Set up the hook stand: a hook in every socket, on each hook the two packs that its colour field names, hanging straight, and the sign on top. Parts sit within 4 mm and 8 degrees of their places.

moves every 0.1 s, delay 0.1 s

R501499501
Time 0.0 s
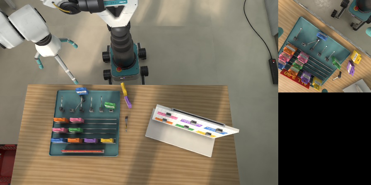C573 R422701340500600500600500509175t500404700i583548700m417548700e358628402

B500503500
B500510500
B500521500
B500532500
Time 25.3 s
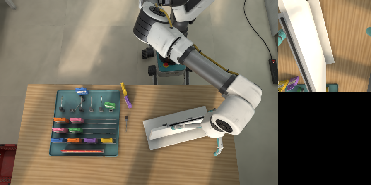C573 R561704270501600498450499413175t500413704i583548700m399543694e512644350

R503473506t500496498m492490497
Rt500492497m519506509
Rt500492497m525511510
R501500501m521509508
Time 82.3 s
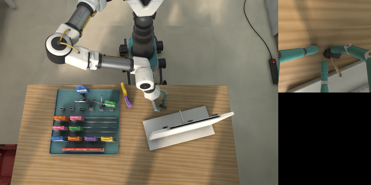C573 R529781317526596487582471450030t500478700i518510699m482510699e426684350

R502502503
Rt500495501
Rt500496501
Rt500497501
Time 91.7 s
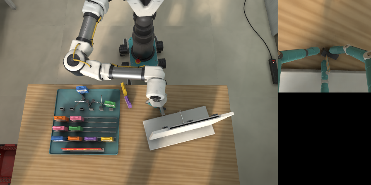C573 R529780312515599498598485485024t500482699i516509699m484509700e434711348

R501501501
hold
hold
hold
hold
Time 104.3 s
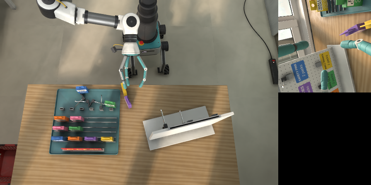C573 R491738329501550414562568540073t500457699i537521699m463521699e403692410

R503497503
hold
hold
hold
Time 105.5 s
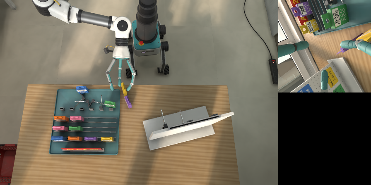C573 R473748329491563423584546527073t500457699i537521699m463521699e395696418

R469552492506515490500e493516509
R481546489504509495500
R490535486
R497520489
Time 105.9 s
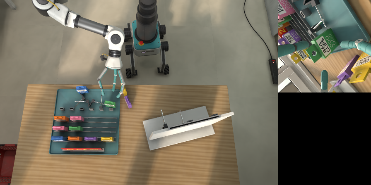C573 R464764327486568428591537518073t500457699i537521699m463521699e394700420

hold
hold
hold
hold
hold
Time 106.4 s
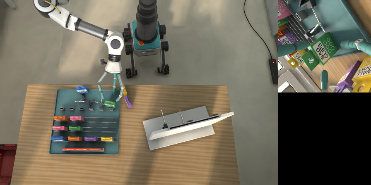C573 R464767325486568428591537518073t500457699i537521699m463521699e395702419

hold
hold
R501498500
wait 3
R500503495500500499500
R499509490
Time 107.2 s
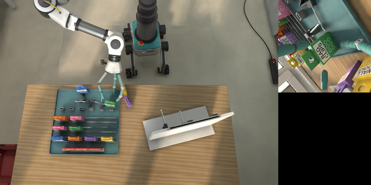C573 R464767324486568428591537518073t500457699i537521699m463521699e395702418

R498512486
R498511487
R500507492499499500500
R500503497
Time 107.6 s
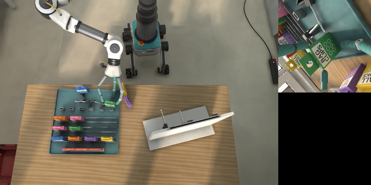C573 R463771320487568428591536518073t500457699i537521699m463521699e396703417

hold
hold
hold
hold
hold
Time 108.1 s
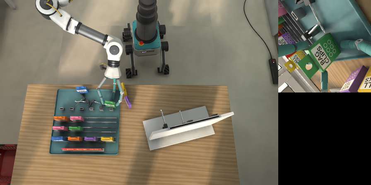C573 R463772319487568428591536518073t500457699i537521699m463521699e396704417

Rt500505500i495498500m505498500
Rt500510500i491495500m509495500
Rt500504500i495497500m506497500
Rt500505499i493496499m508496499
R501494501m507495499
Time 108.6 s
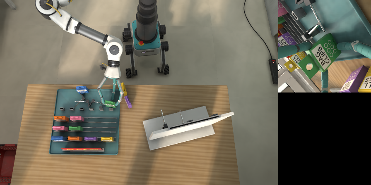C573 R463772319487568428591536518061t500462699i530518699m467519699e396704417

R501484501t500508499i494496499m508494499
R505469500m508493498
R513453500501500500500m506492498e504479494
R526442499502500500500m506491498e512473486
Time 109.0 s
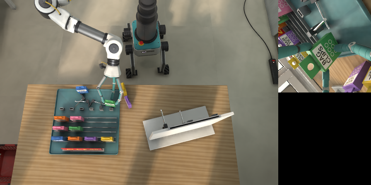C573 R463766319487568428591536518054t500464699i524514698m470521699e396702418

R538439498504499500500e521469478
R550444498504497500500e527472474
R561456499504494500500e533476471
R569470500503491500500i499500500m505490499e536482471
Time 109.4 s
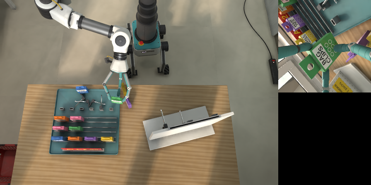C573 R476747318489571430591535521054t500464699i524513698m470520699e402693411

R574484500503487500500e538489472
R576494501502485500500e538495474
R576501500501484500500e537501476
R576505499499483500500e539503477
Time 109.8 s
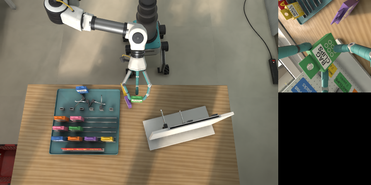C573 R502742318499573432587534536054t500464699i523513698m468519700e415687401

R575509497498483499500e539507479
R574515497497485499500e541511480
R572521496497488499500e544517481
R567527495496492499500e547521482
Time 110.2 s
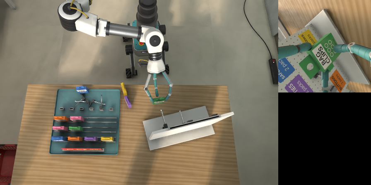C573 R528746316512572431579535550054t500464699i523513698m468519700e430689393

R558528491496495499500
R544523486496498499500
R528513480
R515504481
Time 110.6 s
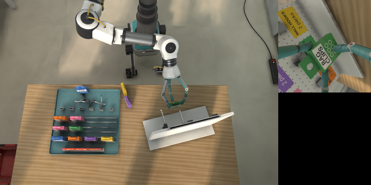C573 R547755312516569429577536553054t500464699i523513698m468519700e446695387

R506500488
hold
hold
hold
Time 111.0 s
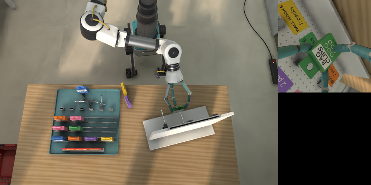C573 R549756307517568429577536553054t500464699i523513698m468519700e450697386

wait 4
R500499501
hold
hold
hold
R502499495500498500500
R503500489501497499500
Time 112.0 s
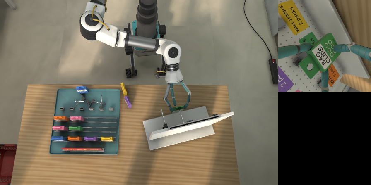C573 R549756307517568429577536553054t500464699i523513698m468519700e450697386

R504501483
R505503481
R506503479
R506502478499500500500
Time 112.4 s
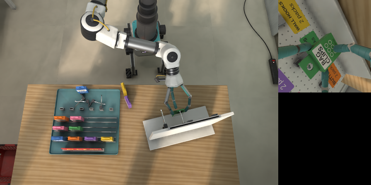C573 R550757302519569430576535555054t500464699i523513698m468519700e451698386

R507502479499501500500
R507502483499503500500
R505502490
hold
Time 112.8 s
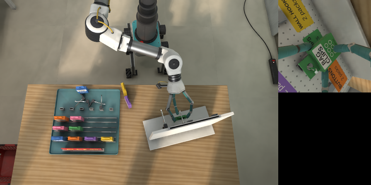C573 R551758295518569430576535554054t500464699i523513698m468519700e456699385

hold
hold
hold
Rt500505500m505493499
Rt500502500m502498500
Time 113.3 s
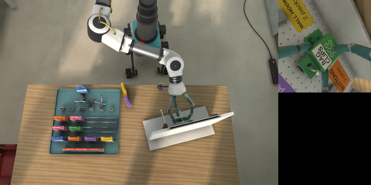C573 R552758294517568429577536553054t500464699i523513698m468519700e457699385

Rt500499500m499500500
Ri501501500m499500500
Rt500498500i502501500m498500500
Rt500498500i503502500m498501500
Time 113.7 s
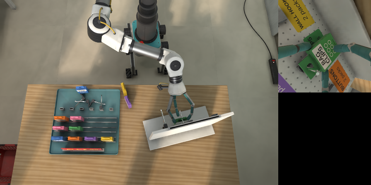C573 R552758294517568429577536553057t500462700i523514698m467521700e457699385

Rt500494500i507504501m495502500
Rt500494500i511506501m495502500
Rt500497500i510506501m498501500
hold
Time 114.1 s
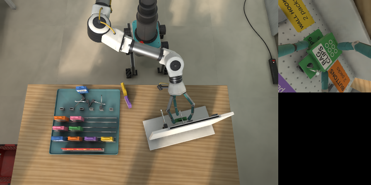C573 R552758294517568429577536553071t500456700i533519699m462522700e457699385

Rm501499500
Ri501501500
hold
Ri501500500
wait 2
R499499507e497497500
R497499515
R494498526
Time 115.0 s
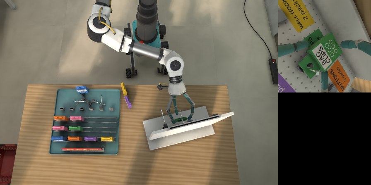C573 R552759294517568429577536553074t500456700i537521699m463522700e457699385

R492498534
R493498536
R493499531
R496499521
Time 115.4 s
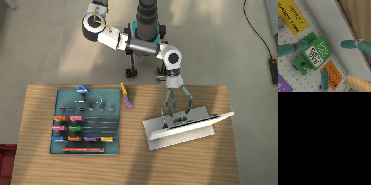C573 R549758304517568429577536553074t500456700i537521699m463522700e451699386

hold
hold
hold
hold
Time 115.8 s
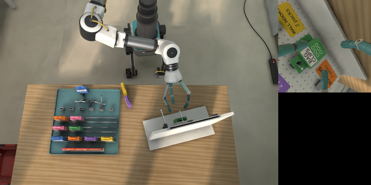C573 R548758309517568429577536553074t500456700i537521699m463522700e449699386

R492495502499498503500t500503500i498499500m503498500
R482492503498496507500t500508500i493496500m507496500
R464486505495494512500t500512500i490494500m511494500e470483508
R450483508493491515500t500512500i490494500m511494500e460478512
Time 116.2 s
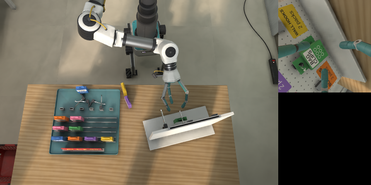C573 R545757309516568429574540554063t500462700i533519699m467519700e447698387

R437482510493490517500t500512500i490494500m511493500
R430483511493490517500t500512500i490494500m511493500
R427485511494492516500t500505500i491495500m505497500
R427488511494493515500t500505500i496498500m504498500
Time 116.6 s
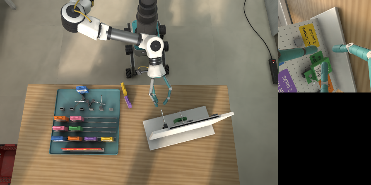C573 R523751312512565425558557558031t500479700i520511699m482510700e431691392

R426491512494493514500m503498499e442492536
R426494511493493514500t500507498i494497498m509495497
R425498511493494514500t500502499i498499499m503499499
R426502510492494515500t500499501i500500501m498501501
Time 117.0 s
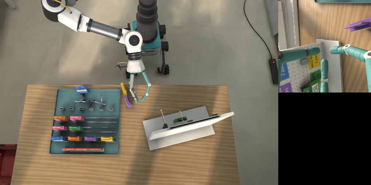C573 R494748315507559420541571557017t500484698i514508698m489507698e406688408

R426508510492494516500t500498501
R427514510491493518500
R429521511490493519500
R432527510489493520500
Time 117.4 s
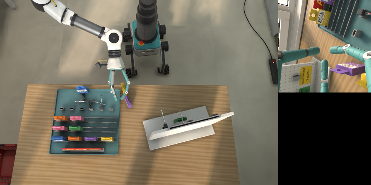C573 R472751318503553416524582553023t500483699i516509700m485509700e394692420

R441532506489494519500
R453535501491495516500
R472534495494497510500
R487530491
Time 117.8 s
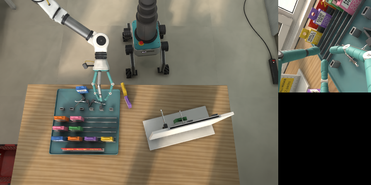C573 R452762319499544410503590544023t500483699i516509700m485509700e384699434

R497519492
hold
hold
hold
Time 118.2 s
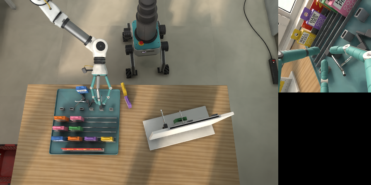C573 R449768317499542409500591542023t500483699i516509700m485509700e385702433

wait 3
R501498500
hold
hold
R501498501
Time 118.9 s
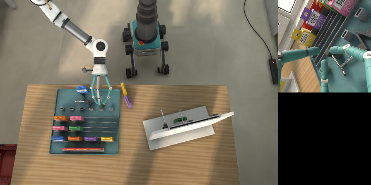C573 R450768316499542409501591542023t500483699i516509700m485509700e385702433

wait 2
R501504497
R501510493
R501514490
R501513491
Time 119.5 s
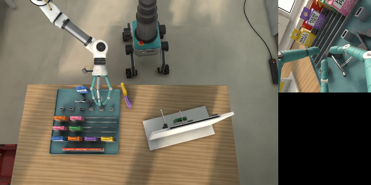C573 R450770315499542409501591542023t500483699i516509700m485509700e386703432

R501508494
hold
hold
hold
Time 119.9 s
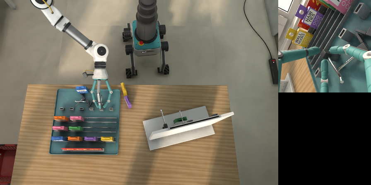C573 R450773312499542409501591542023t500483699i516509700m485509700e387704430

hold
Rt500504500i495497500m505498500
hold
Rt500504500i495497500m505497500
Rt500504500i499499499m500500499
Rt500504500i499500499m500500499
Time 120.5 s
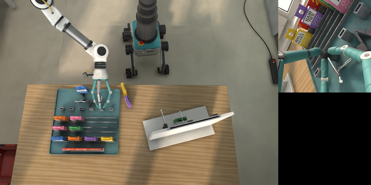C573 R450774312499542409501591542015t500487699i513507700m488507700e387704429

Rt500499500i497499499m502499499
Rt500504498i491495497m509495497
R501499501t500509496i484491494m516491494
Rt500513495i481490492m519490493
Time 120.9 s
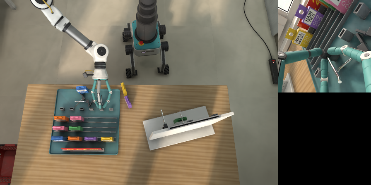C573 R450774312499542409501591542013t500488699i512506700m488506699e387704430

hold
Ri481492492m518492493
Rt500510497
Rm519493493
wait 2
R501492501
R501485502
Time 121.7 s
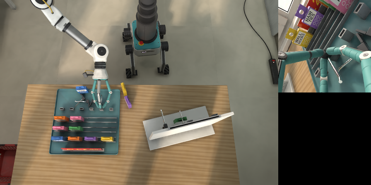C573 R450773312499542409501591542009t500491698i511504699m489505699e387704430

R501477502t500509497i480493492
R502472502499499500500
R512466499498498499500m520493492
R525462495496497498500
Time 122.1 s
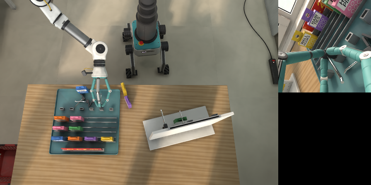C573 R450767313499542409500591542008t500492698i511505699m489505699e386702431

R543464489494496497500
R558472484492494495500t500507498i479494492e521500469
R568477480490493494500e528504462
R571480479489492494500e531506461
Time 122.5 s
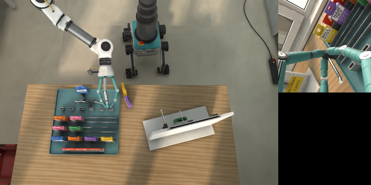C573 R465756308506536407502593536008t500493698i511505699m489505699e389701426

R572480480489491493500
R572480480489491493500
R572479479489491493500
R572480479490492493500t500506498i479495492m521494492e540512467
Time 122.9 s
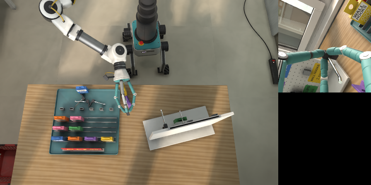C573 R489748300517523404507597524008t500493698i511505699m489505699e400703413

R572480480490492493500e543511468
R570481480490492494500
R560484478492493495500t500505498
R548490475494494496500
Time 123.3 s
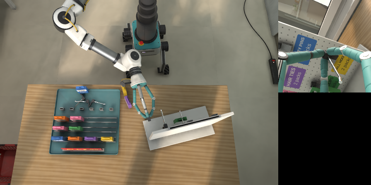C573 R514741293527510404512598514008t500493698i511505699m489505699e415707401

R531496474496496497500
R518501475
R508502483i479495492
Rt500504499
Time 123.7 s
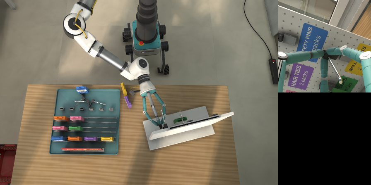C573 R524740283532505405515598510008t500493698i511505699m489505699e426711395

Rm522494491
hold
hold
Ri478496492
Rm522495491
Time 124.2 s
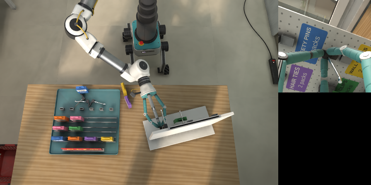C573 R525741282532505405515598510008t500492698i511505699m489505699e427712395

R501499502t500504499
hold
hold
R501500501499501500500t500503499
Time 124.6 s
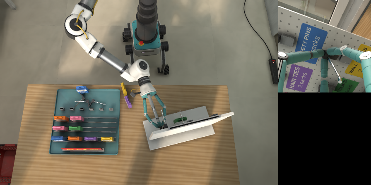C573 R525741282532505405515598510008t500492698i510506699m489506699e427712395

R501502500497501499500
R502505499495502498500
R502506498495502497500
R502506499496501498500
